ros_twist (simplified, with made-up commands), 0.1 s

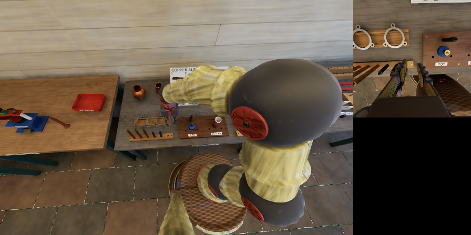R 384 200 169, 2 -1 -100, 0 -100 1, 26. Base. Camera 38 189 872, 47 -3 -88, -6 -100 0

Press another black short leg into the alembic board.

twist: {linear: {x: -0.093, y: 0.183, z: -0.014}, angular: {x: 0.03, y: 0.01, z: 0.00}}
gripper: {position: 0.026}
cmd_vel: {linear: {x: 0.000, y: 0.000}, angular: {z: 0.00}}
